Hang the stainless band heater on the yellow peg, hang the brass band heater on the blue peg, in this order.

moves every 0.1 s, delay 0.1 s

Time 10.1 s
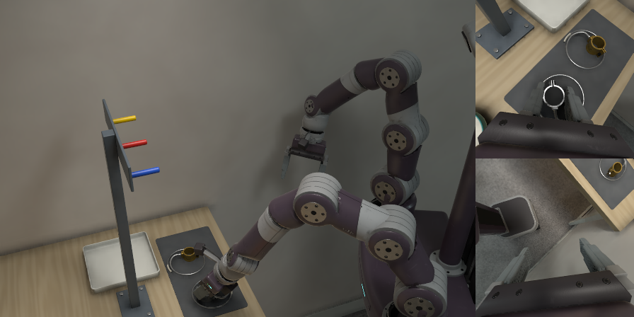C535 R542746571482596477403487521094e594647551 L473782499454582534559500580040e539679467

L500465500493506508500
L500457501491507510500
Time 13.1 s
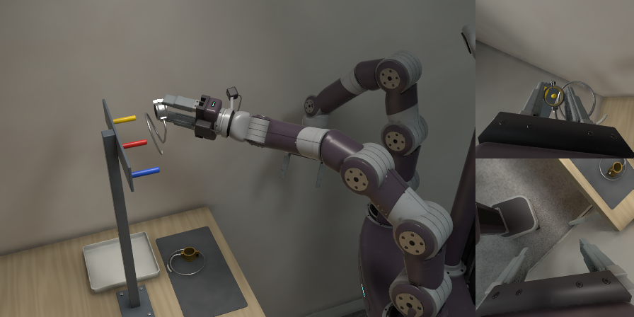C535 R542746571482596477403487521094e594647551 L453660529403485521491597524040e564665475

hold
hold
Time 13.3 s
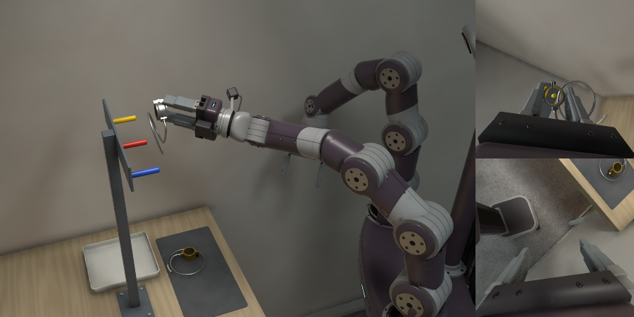C535 R542746571482596477403487521094e594647551 L453660529403485521491597524040e564665475

hold
L494501498
L487503497500499501500
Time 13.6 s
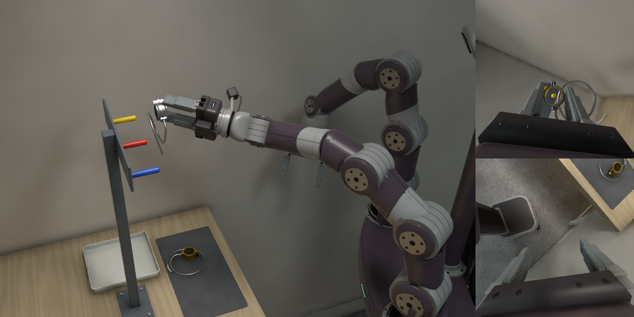C535 R542746571482596477403487521094e594647551 L453660529403485521491597524040e564665475

L480504494
L477503492
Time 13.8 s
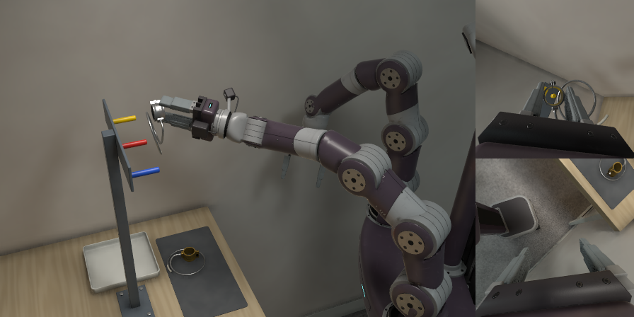C535 R542746571482596477403487521094e594647551 L449661528403485521490597524040e560667476

L476501490
L477499489
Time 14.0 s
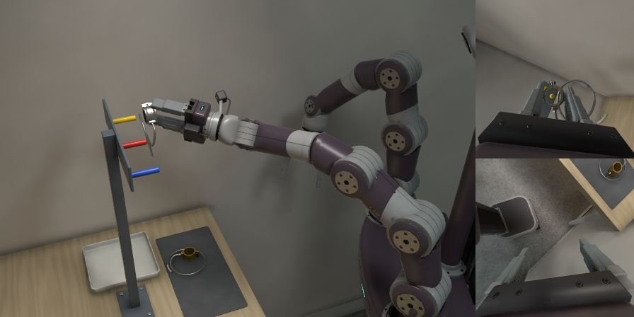C535 R542746571482596477403487521094e594647551 L445662527403485520490597524040e558669476

L477499489
L478500489
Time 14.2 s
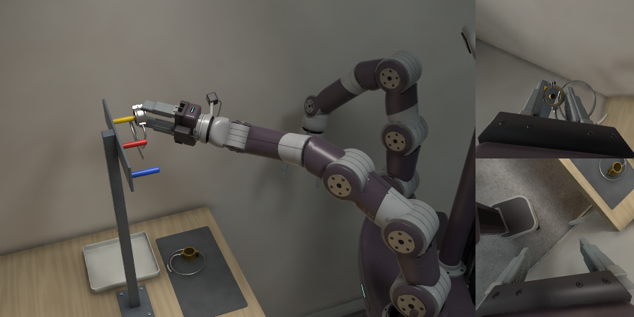C535 R541746571482596477403487521094e594647551 L440662525403485520490597524040e555670476

L481502491
L486503493
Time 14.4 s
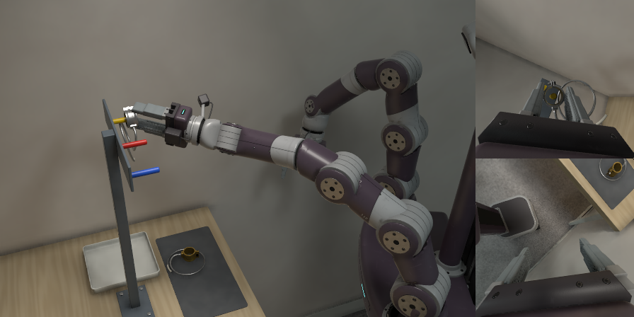C535 R542746571482596477403487521094e594647551 L435662523403485520490597524040e551673477

L493504495
L498505497
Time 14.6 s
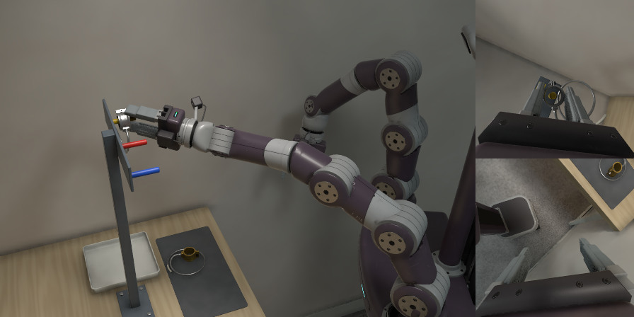C535 R541746571482596477403487521094e594647551 L431663522403485520490597524040e548675477

L501503498500500500500
hold
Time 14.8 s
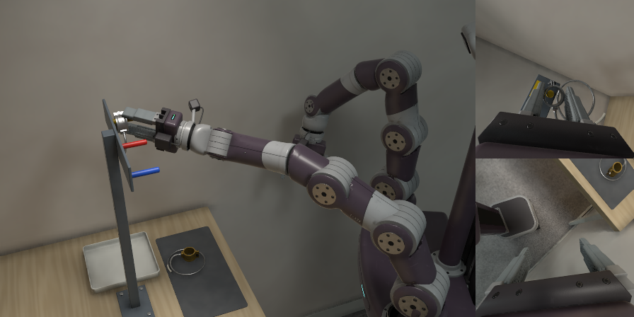C535 R542746571482596477403487521094e594647551 L430664521403485521490597524040e548675477

L501500499
hold
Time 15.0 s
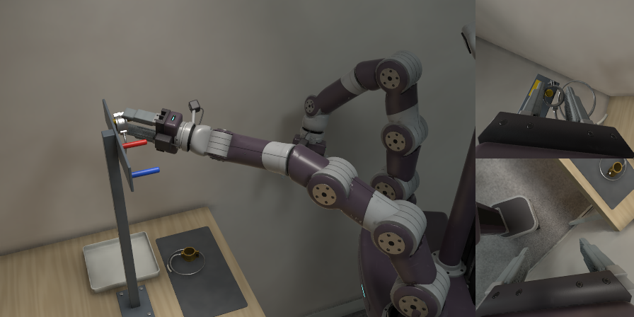C535 R542746571482596477403487521094e594647551 L431665521403485521490597524040e548676476

hold
hold
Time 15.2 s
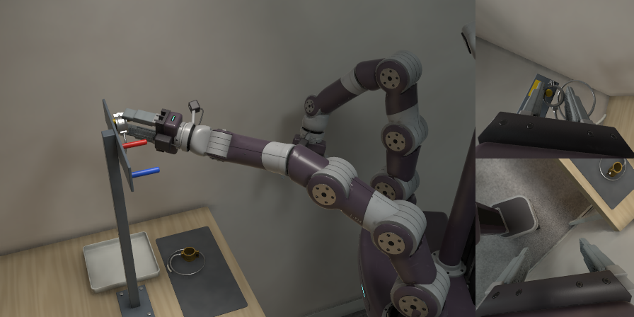C535 R542746571482596477403487521094e594647551 L430665521403485520490597524040e547676477

L502499499500500500527
hold
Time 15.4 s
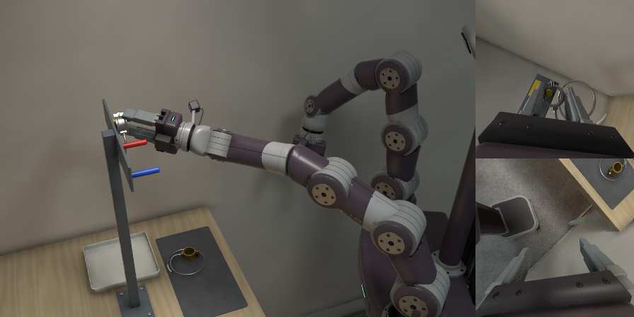C535 R542746571482596477403487521094e594647551 L430665521403485521490597524043e547676477

L501499499
hold
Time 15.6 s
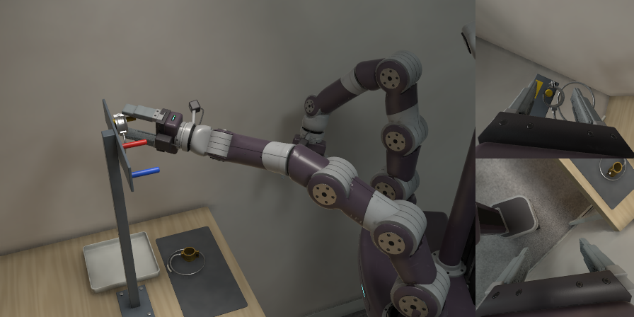C535 R542746571482596477403487521094e594647551 L431665521403485521490597524067e548676476

L506499500
L514499503
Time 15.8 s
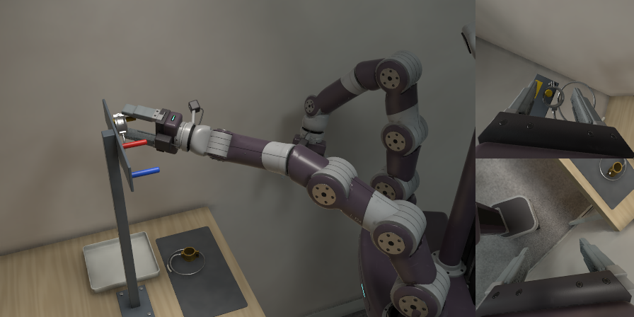C535 R541746571482596477403487521094e594647551 L431665522403485521490597524067e548675476

L526498508
L536498512
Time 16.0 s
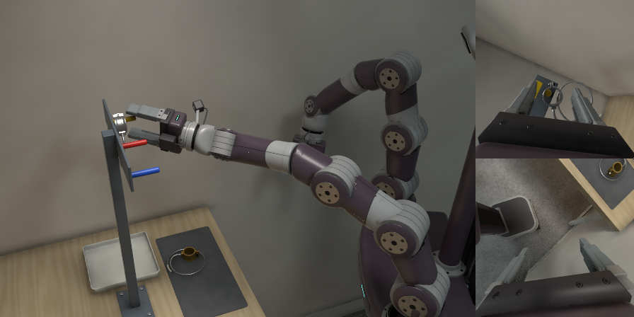C535 R541746571482596477403487521094e594647551 L434665523403485521490597524067e549674476

L543498515
L544499515
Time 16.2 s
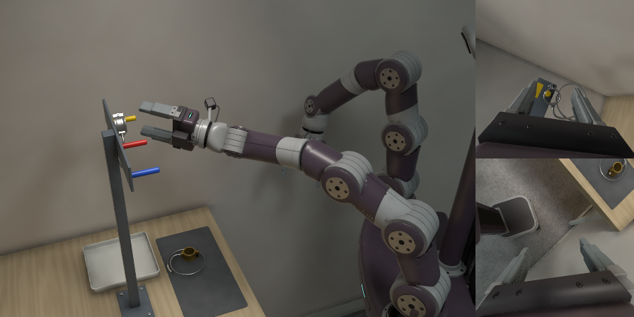C535 R542746571482596477403487521094e594647551 L442665526403485521490597524067e555672476

L540499514
L533499511
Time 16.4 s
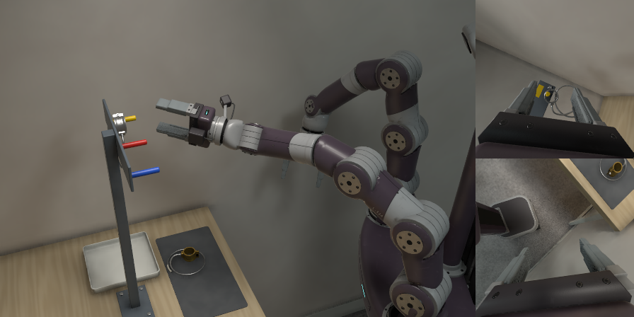C535 R542746571482596477403487521094e594647551 L451665529403485521490597524067e561668476

L523499507
hold
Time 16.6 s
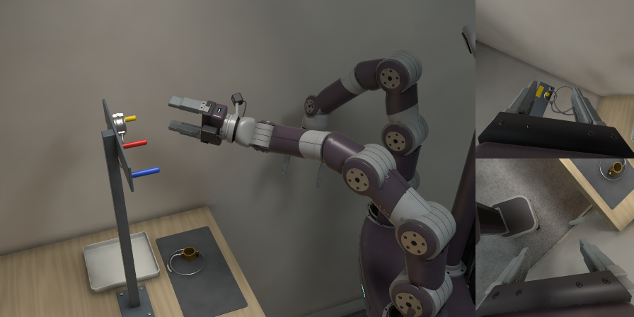C535 R542746571482596477403487521094e594647551 L458665532403485521490597524067e566666476

hold
hold
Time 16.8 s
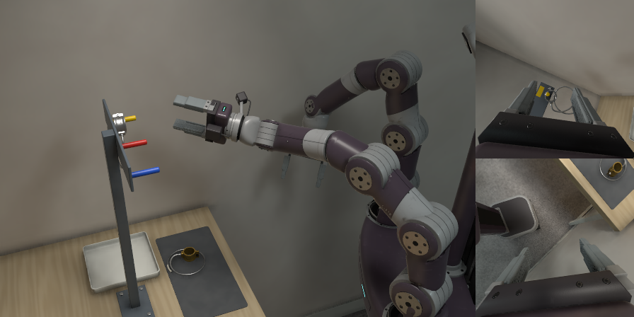C535 R542746571482596477403487521094e594647551 L458665532403485520490597524067e566666476

L501499499
L502501499
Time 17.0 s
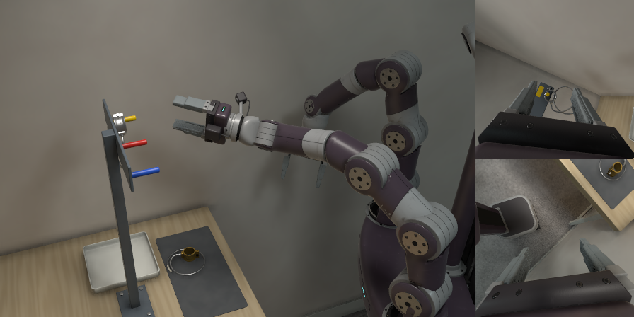C535 R542746571482596477403487521094e594647551 L458665532403485520490597524067e566666476

L503510499503500496500
L504520499506499491500
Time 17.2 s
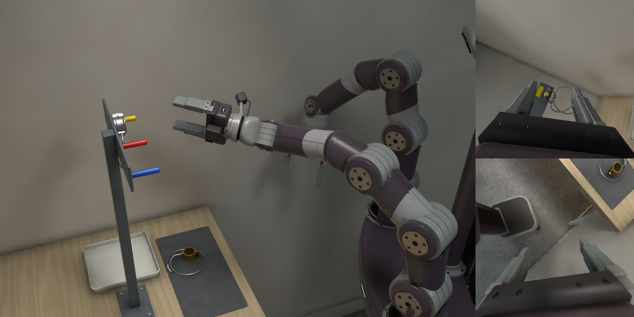C535 R542746571482596477403487521094e594647551 L458665532403485520491597524067e567666476

L505530498508499487500
L506535498509498486500
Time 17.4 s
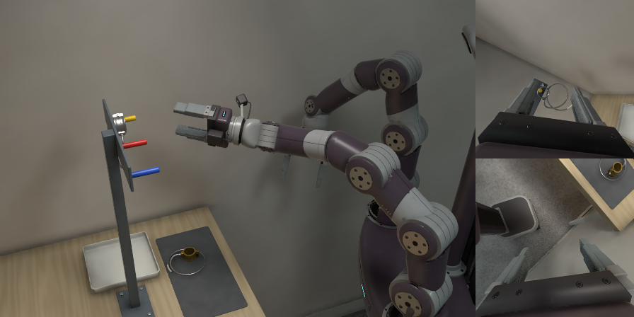C535 R542746571482596477403487521094e594647551 L459671532402492519498596530067e567666476

L506538498510498485500
L505538498511497485500
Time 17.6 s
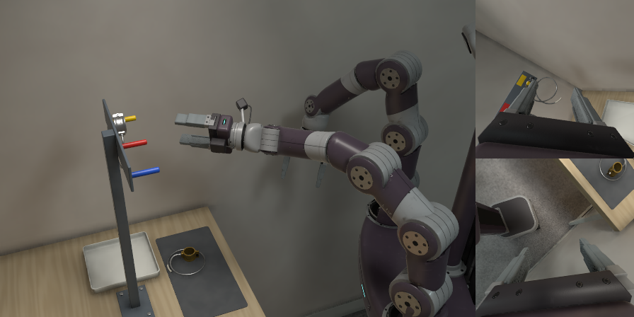C535 R542746571482596477403487521094e594647551 L460679532402501518507593536067e567666476

L505539498511496485500
L506539498510496485500
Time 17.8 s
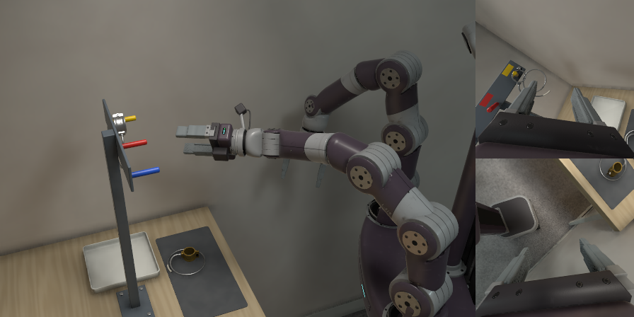C535 R542746571482596477403487521094e594647551 L461689532402512516518587546067e567666477

L506539498510496485500
L505538498511495485500
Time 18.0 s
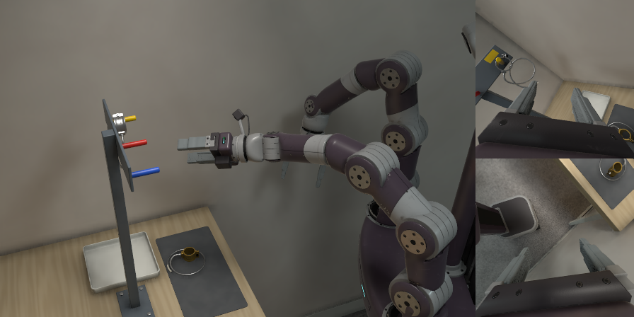C535 R542746571482596477403487521094e594647551 L462697532403521514526581553067e567667478

L504538498511494485500
L504538498510493485500
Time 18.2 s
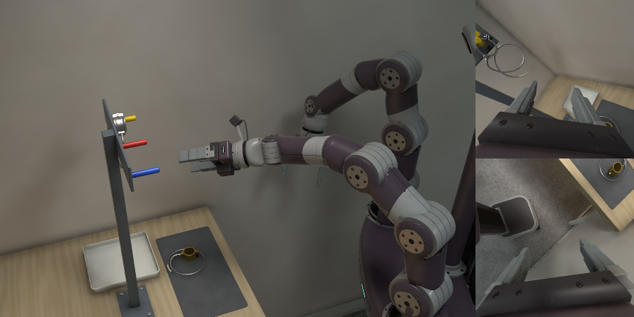C535 R542746571482596477403487521094e594647551 L463706532406531513532573561067e566668479

L504537498510493486500
L505538498510493486500
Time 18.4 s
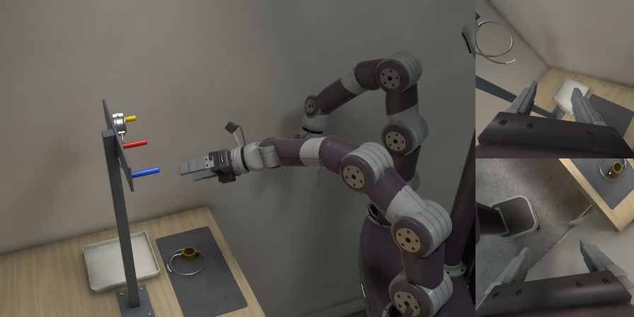C535 R542746571482596477403487521094e594647551 L463712532408537511535567566067e565668480

L504537498511492487500
L503536498511492487500
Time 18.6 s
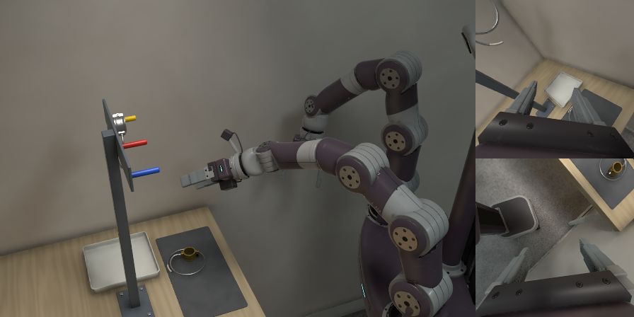C535 R542746571482596477403487521094e594647551 L464722532412547509537555574067e562670482

L503536499510491487500
L503536499510491488500
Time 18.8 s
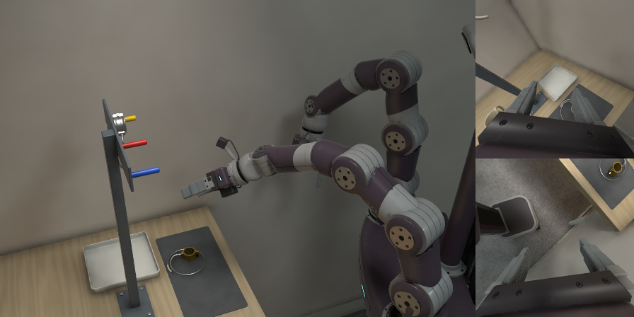C535 R542746571482596477403487521094e594647551 L464728532415552508537548579067e561671483

L502536499510491488500
L501535498511490488500
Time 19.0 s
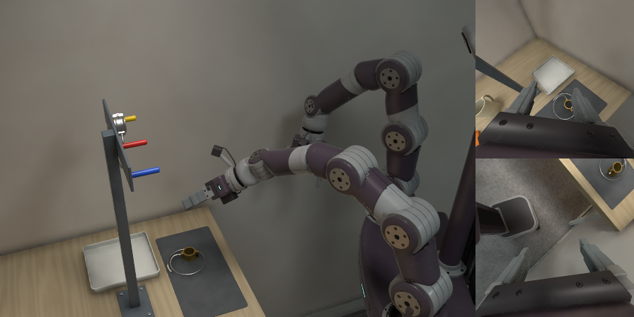C535 R542746571482596477403487521094e594647551 L465737532421561506535537586067e558675486

L501535499511489489500
L500534499511489490500
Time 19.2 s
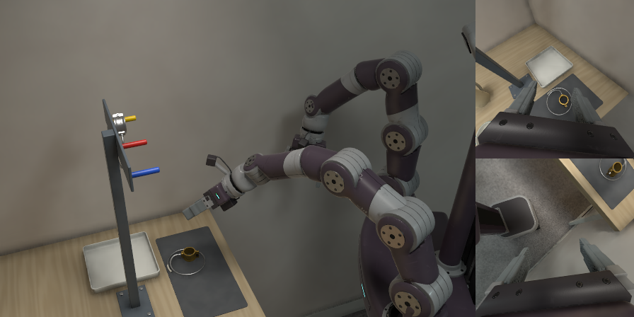C535 R542746571482596477403487521094e594647551 L464743532424565506532529590067e556676486

L499534499510490490500
L498533499511489490500
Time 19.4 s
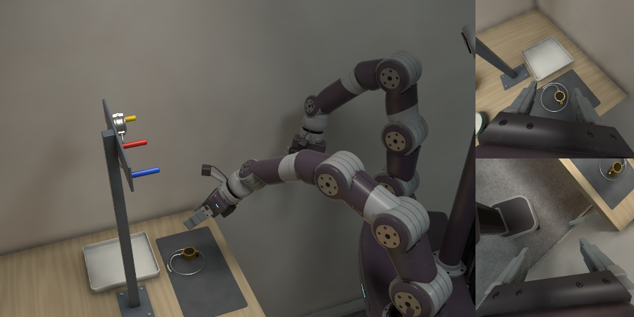C535 R542746571482596477403487521094e594647551 L464751532429570505526519595067e553679488

L498530500510490491500
L498526500509491492500
